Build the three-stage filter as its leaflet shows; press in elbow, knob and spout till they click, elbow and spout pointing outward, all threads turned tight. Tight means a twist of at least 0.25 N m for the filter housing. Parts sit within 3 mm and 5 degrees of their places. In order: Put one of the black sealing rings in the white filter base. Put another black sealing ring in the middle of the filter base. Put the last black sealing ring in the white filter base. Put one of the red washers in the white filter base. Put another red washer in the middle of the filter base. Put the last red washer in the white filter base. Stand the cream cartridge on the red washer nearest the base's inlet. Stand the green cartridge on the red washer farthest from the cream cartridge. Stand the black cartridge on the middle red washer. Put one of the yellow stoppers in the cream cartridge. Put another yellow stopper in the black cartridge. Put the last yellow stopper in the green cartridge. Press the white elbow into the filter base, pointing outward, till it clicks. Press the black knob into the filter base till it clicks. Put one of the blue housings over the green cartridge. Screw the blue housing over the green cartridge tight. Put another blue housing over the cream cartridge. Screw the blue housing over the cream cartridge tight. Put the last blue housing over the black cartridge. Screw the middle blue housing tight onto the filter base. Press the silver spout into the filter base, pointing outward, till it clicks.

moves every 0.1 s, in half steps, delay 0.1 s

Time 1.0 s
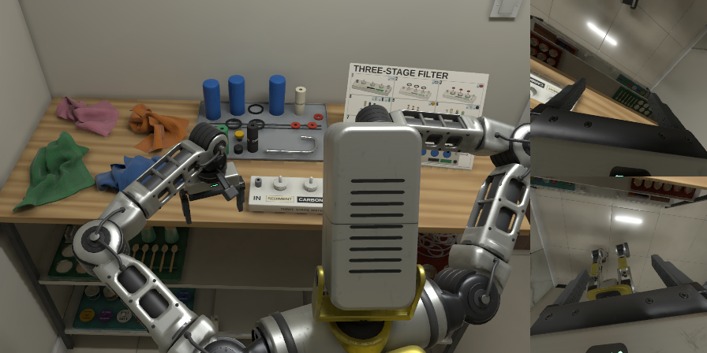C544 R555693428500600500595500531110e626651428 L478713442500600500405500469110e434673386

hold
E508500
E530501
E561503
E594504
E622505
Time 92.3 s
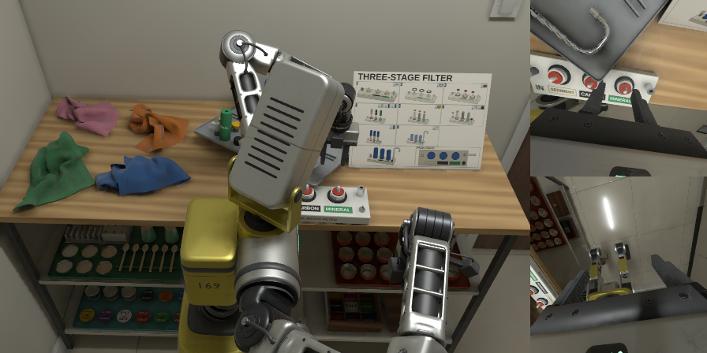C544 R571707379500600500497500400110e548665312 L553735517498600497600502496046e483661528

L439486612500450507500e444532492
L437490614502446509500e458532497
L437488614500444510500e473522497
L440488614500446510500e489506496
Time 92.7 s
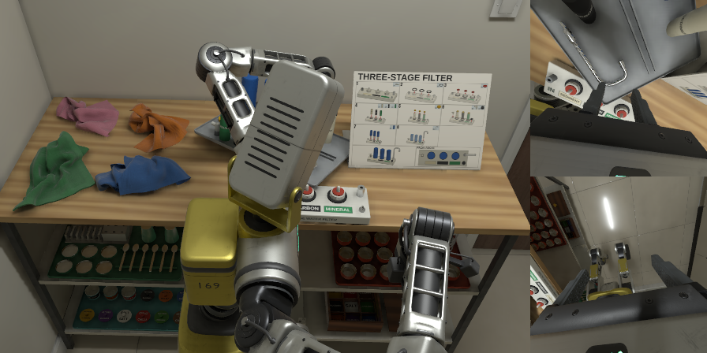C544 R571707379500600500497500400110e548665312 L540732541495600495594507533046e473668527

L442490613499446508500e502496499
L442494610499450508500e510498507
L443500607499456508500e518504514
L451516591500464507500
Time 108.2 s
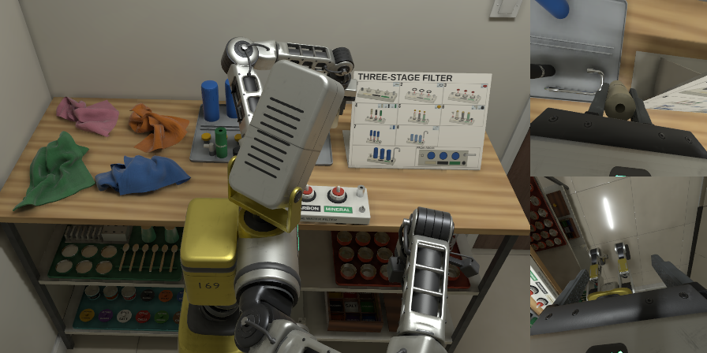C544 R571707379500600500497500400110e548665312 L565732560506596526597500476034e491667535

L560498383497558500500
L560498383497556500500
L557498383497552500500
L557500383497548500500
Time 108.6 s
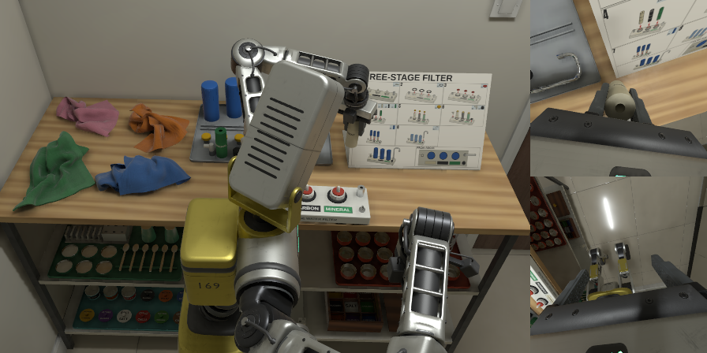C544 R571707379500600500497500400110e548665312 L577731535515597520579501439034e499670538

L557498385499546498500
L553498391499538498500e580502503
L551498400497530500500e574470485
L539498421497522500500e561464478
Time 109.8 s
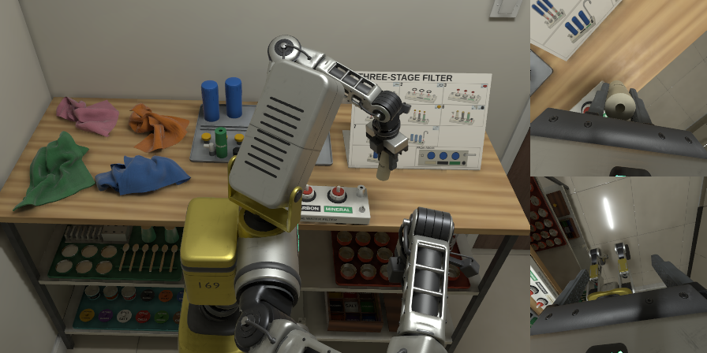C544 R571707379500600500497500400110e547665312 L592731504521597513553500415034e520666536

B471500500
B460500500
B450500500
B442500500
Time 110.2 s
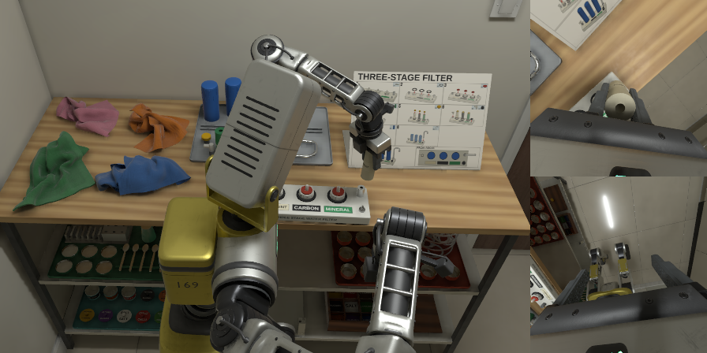C544 R555707380500600500497500400110e531665313 L576731505521597513553500415034e504665536

B437500500
B435500499
B435500499
B436500500
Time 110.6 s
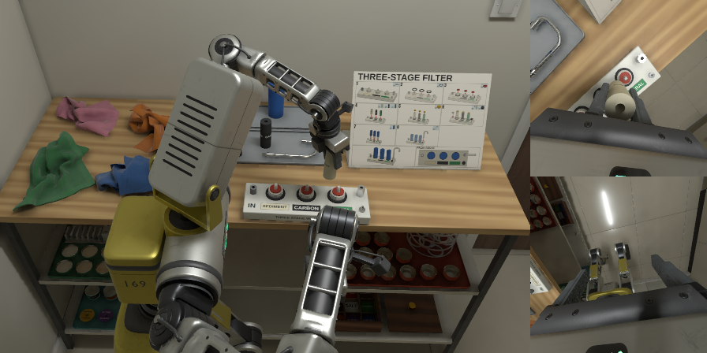C544 R527707380500600500497500400110e503665313 L548730505522597513553500415034e476666537

B440500500
B447500500
B455500500
B465500500
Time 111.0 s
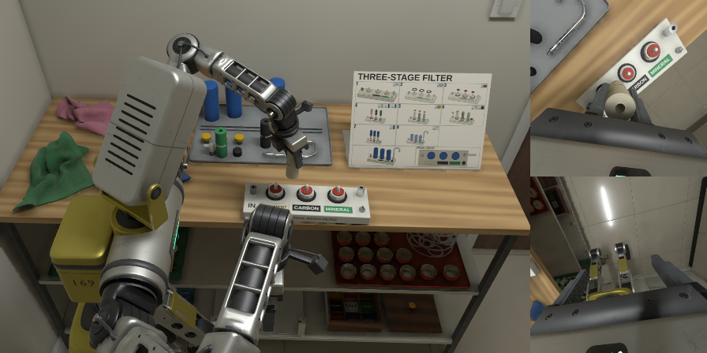C544 R503707381500600500497500400110e480665314 L524730506522597513553499415034e452666538

B476500500
B488500500
hold
hold
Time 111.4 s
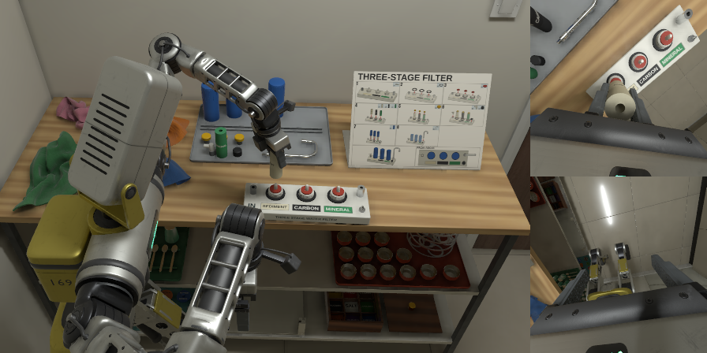C544 R496707381500600500497500400110e473665314 L517730506522597513553499415034e446666538

hold
hold
hold
hold
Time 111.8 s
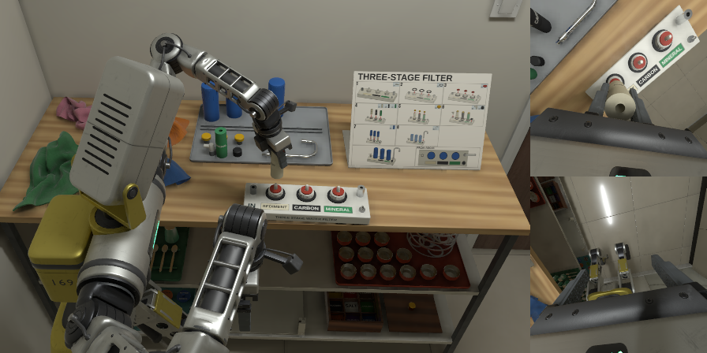C544 R497707381500600500497500400110e473665314 L518730506522597513553500415034e446666538

L500484500
L497474500
L496496498
L496530501
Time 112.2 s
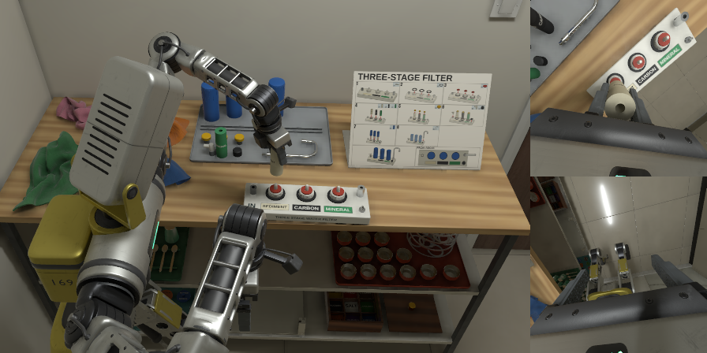C544 R497707381500600500497500400110e473665314 L517728506522597513553500415034e445665538

L498548501
L499544498
L499526498
hold
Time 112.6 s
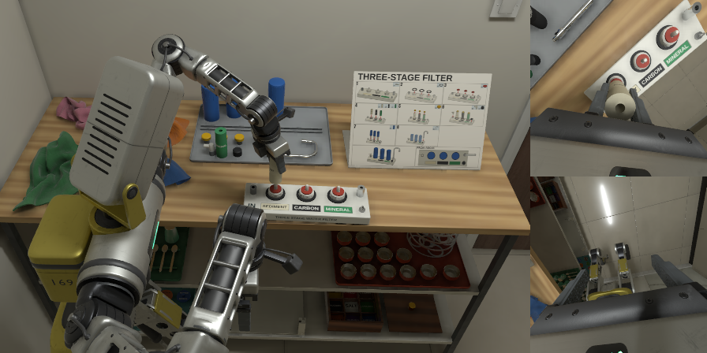C544 R497707381500600500497500400110e473665314 L517736506522597513553500415034e447667539

L500502500
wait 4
L500500500
L502504503500502500500
L502510503
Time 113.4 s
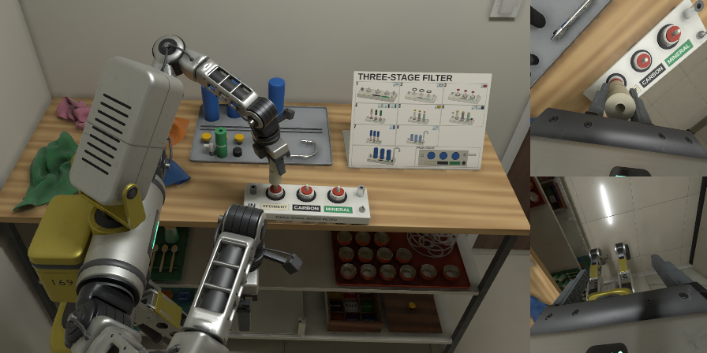C544 R497707381500600500497500400110e473665314 L517737506522597513553500415034e447667539

L501512502
L500510500
L500510500
L500512500
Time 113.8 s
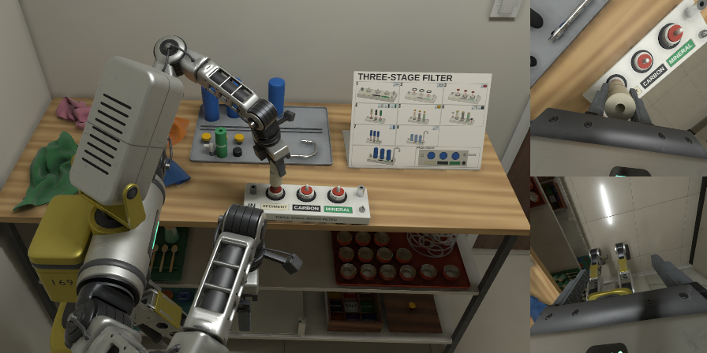C544 R497707381500600500497500400110e473665314 L517739507522597513552500415034e448668539

L500512500
L500512500
L500512500
L500510500
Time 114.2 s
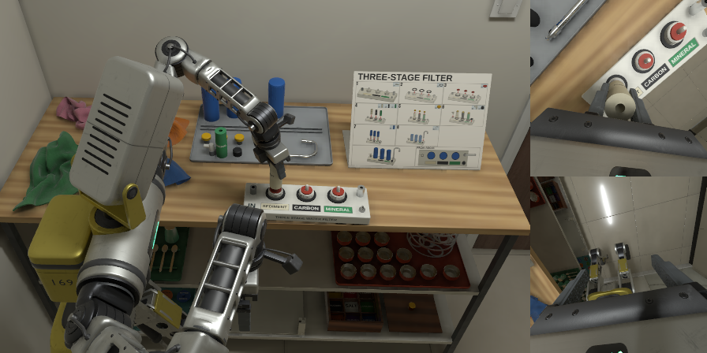C544 R497707381500600500497500400110e473665314 L517742507522597513552500415034e448669539

L500510500
L500510500
L500508500
hold
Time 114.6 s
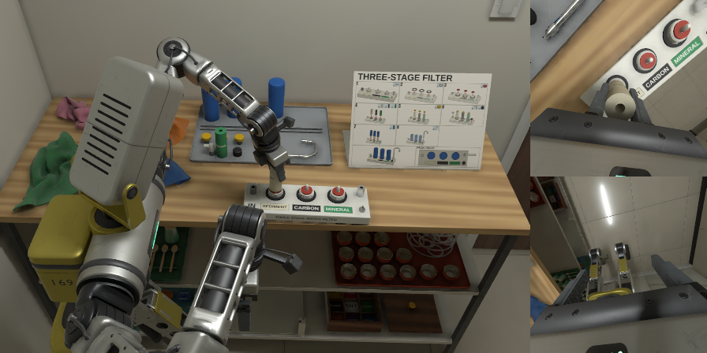C544 R497707381500600500497500400110e473665314 L517744507522597513552500415034e449669539

hold
L500502500500500500513
hold
hold
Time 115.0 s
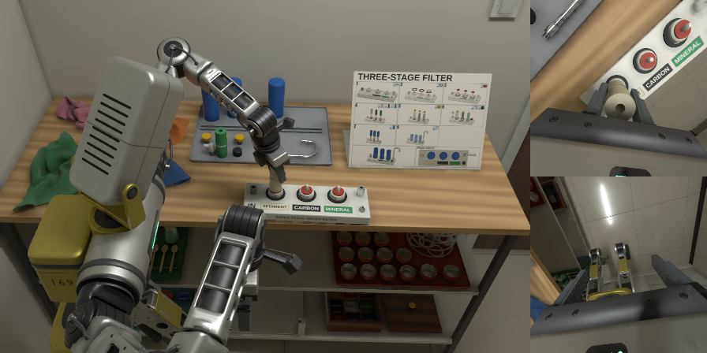C544 R497707381500600500497500400110e473665314 L517744507522597513552500415047e449669539

hold
L500492500
L500476500
L500452500
L502428499
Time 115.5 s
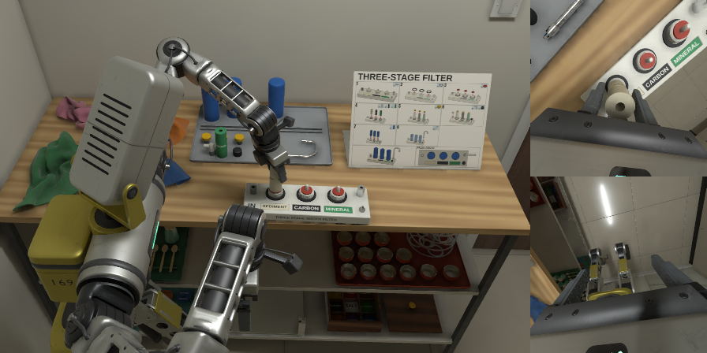C544 R497707381500600500497500400110e473665314 L517741507522597513552500415047e447668539

L498416501
L495420506498496501500
L486438518498490504500
L467462539494478509500
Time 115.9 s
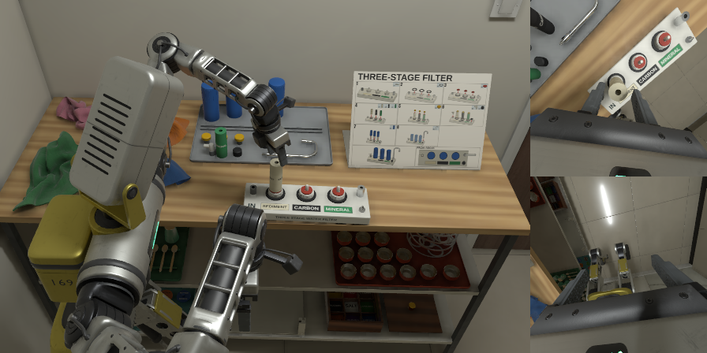C544 R497707381500600500497500400110e473665314 L516724508521597513554499416047e442664538

L447486559488464514500
L435506573483450518500
L430520577478440521500
L434526572476436521500
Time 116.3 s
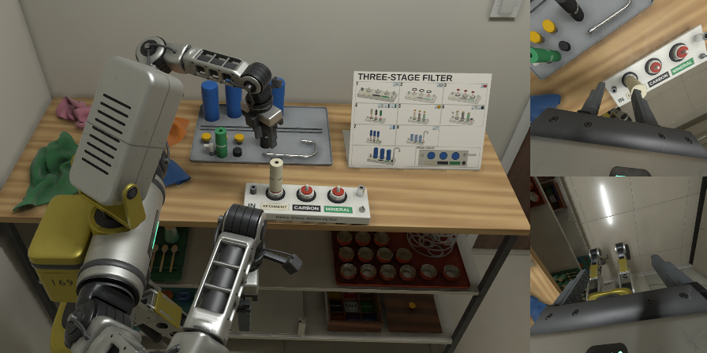C544 R497707381500600500497500400110e473665314 L505722521508599507576498435047e432674543

L437528567473436518500
L441528564471436514500
L444526562470434510500
L447524562469434505500
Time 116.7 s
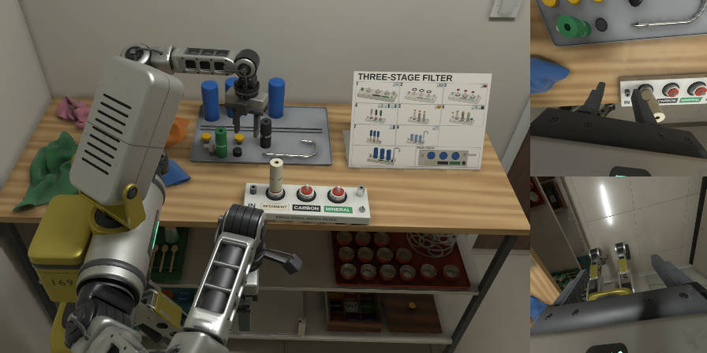C544 R497707381500600500497500400110e473665314 L492727535498599486598499478047e419675542

L446524565468436501500
L447526569469438498500
L447528572471440494500
L448530574475446494500
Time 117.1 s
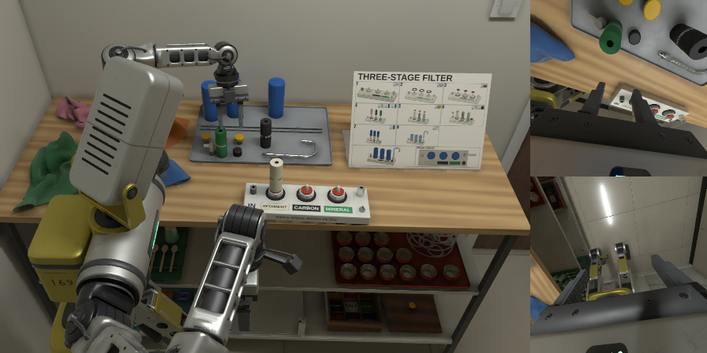C544 R497707381500600500497500400110e473665314 L480733549510593464597499526047e408674538

L452530566482456493500
L465528546488472494500
L479522528493486498500
hold
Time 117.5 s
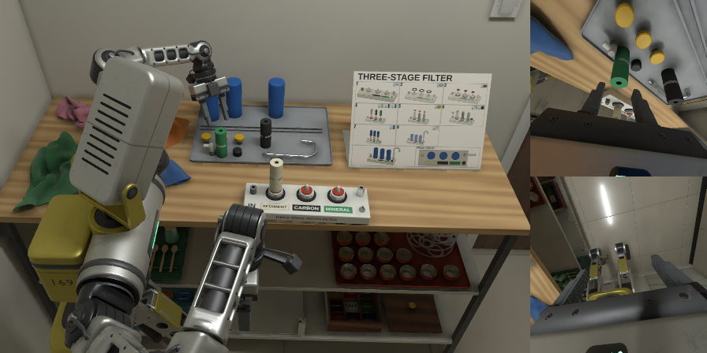C544 R497707381500600500497500400110e473665314 L471739561526586457586499552047e404677537

L498504501
hold
hold
hold
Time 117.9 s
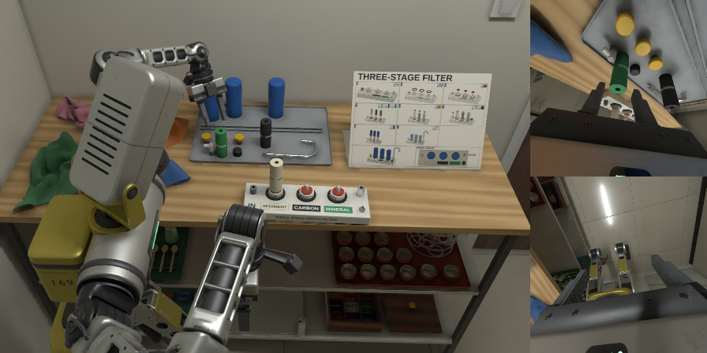C544 R497707381500600500497500400110e473665314 L471740562526587457585500552047e404677538

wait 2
L503514498
L507530492
L512546483
L516552478e502516506
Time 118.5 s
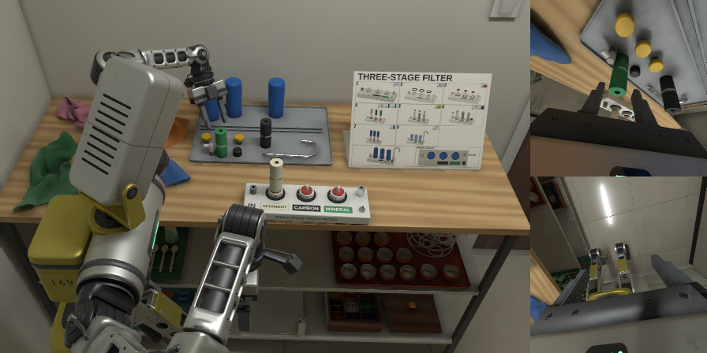C544 R497707381500600500497500400110e473665314 L472744561526587457585500552047e405678538

L516550475500498500500
L513544478
L510534483
L506522488
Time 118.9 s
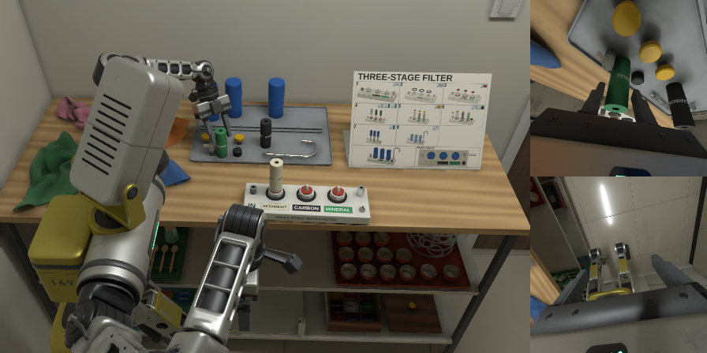C544 R497707381500600500497500400110e473665314 L475754556527586457585500553047e406681540

L504510495
hold
hold
L498500501
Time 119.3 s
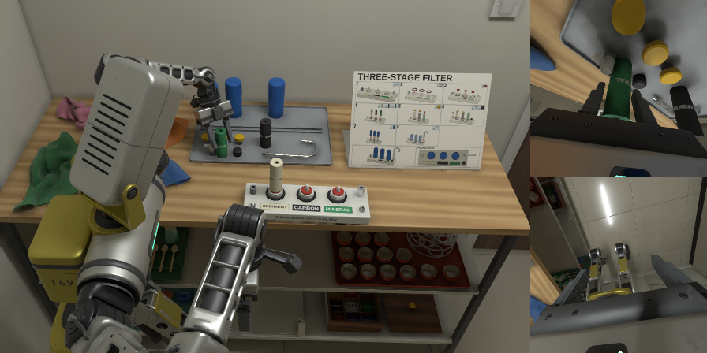C544 R497707381500600500497500400110e473665314 L476756555527587458585500553047e407681540

L498500501500500500477
hold
hold
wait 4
L500484500
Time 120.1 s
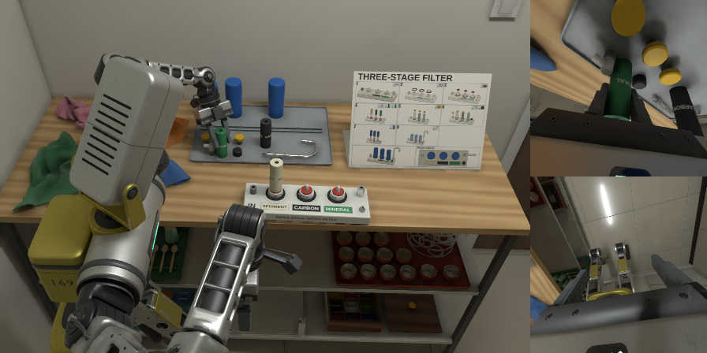C544 R497707381500600500497500400110e473665314 L475757555527587458585500553035e407681540

L500470500
L500476500
L500490497
L500498500
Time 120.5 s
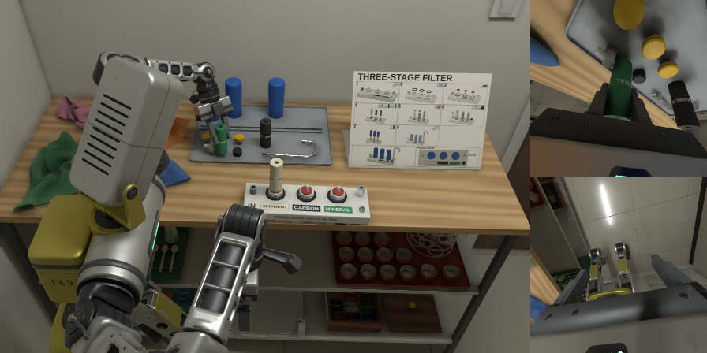C544 R497707381500600500497500400110e473665314 L475752555526587458585500553035e406679539

hold
hold
Le506486498
Le519468496
Le528458494
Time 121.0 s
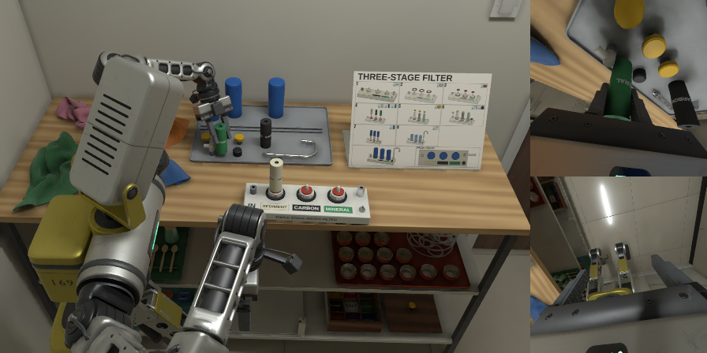C544 R497707381500600500497500400110e473665314 L475752555527586457585500553035e408676539

Le530460493
Le530462493
Le534462492
Le536464491
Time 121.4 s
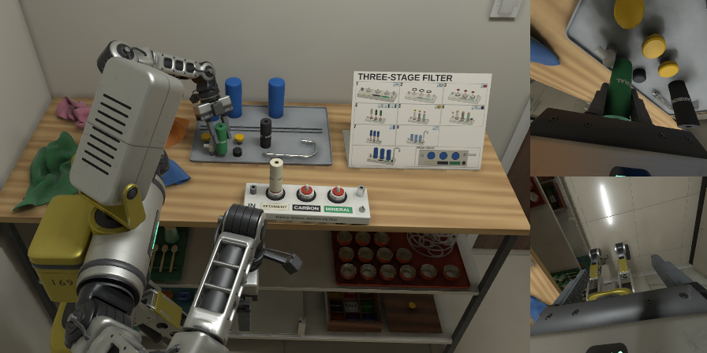C544 R497707381500600500497500400110e473665314 L475752555527587457585500553035e414668537

Le536468491
Le537470490
Le540470490
Le542472489
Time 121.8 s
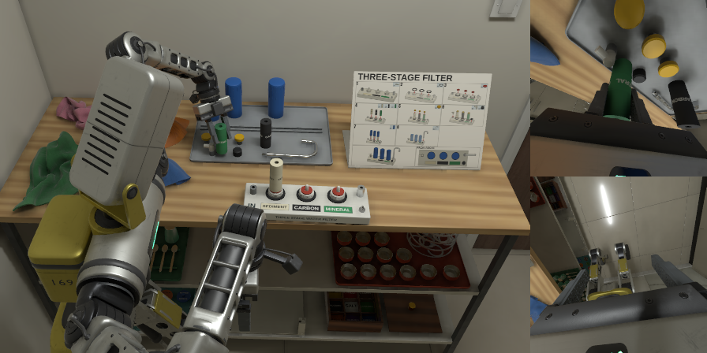C544 R497707381500600500497500400110e473665314 L475752555527587458585500553035e423661535

Le531482492
hold
hold
L500496500
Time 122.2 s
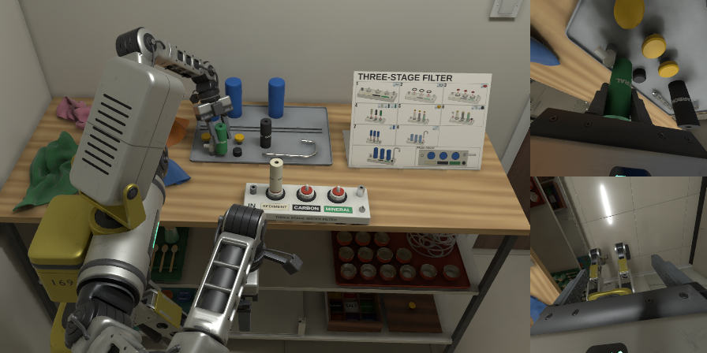C544 R497707381500600500497500400110e473665314 L475752555527587458585500553035e427659534

L502480499
L505462496
L522450486
L544448472500498500500
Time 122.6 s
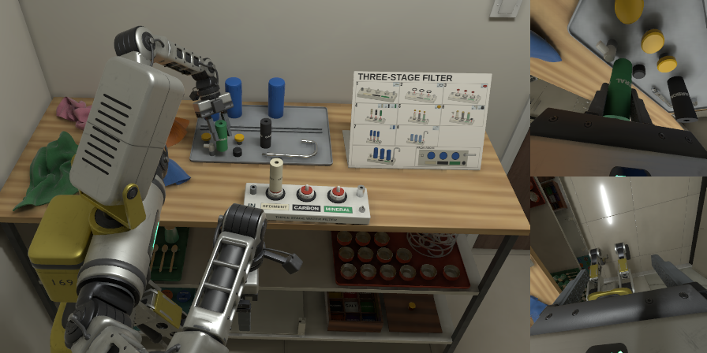C544 R497707381500600500497500400110e473665314 L476747554527587458585500553035e426655531

L571458455500494500500
L591470442500492500500
L602482436500492500500
L605488434499490498500e534500502
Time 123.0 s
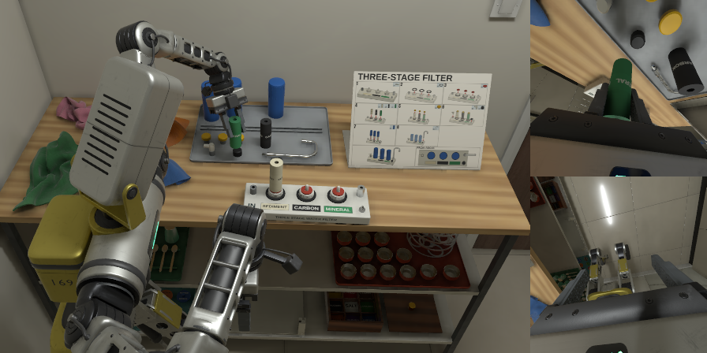C544 R497707381500600500497500400110e473665314 L493739544528587459582500557035e434650527

L605490434499490498500e528512511
L605490434499490498500e544508505
L605492434500488500500e554508502
L607492436502488499500e559508499
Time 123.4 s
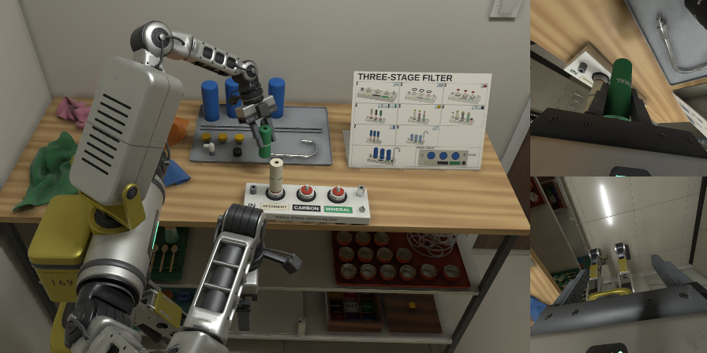C544 R497707381500600500497500400110e473665314 L515737530531587461578501562035e443652528

L607492436500488497500e565512497
L607492436499490498500e570516493
L607490436499490498500e572522493
L605490437500490497500e573524488
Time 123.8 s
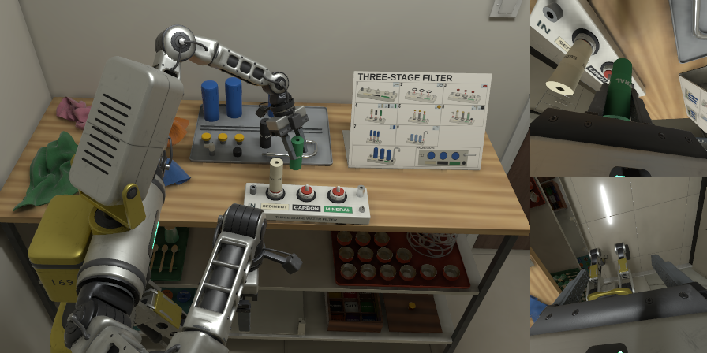C544 R497707381500600500497500400110e473665314 L538735515533587463573501568035e458655526

L600494440500492497500e574528485
L592498446499494498500e570532483
L570504460499494498500e554532489
L545508474e535526494
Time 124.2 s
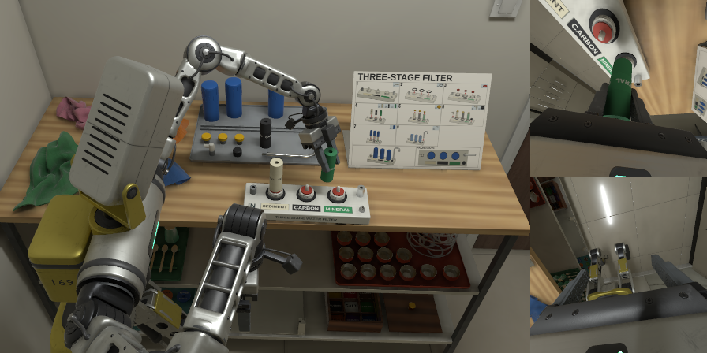C544 R497707381500600500497500400110e473665314 L559735502535587465570500572035e473661523

L523506488e517516500
hold
hold
L500498503
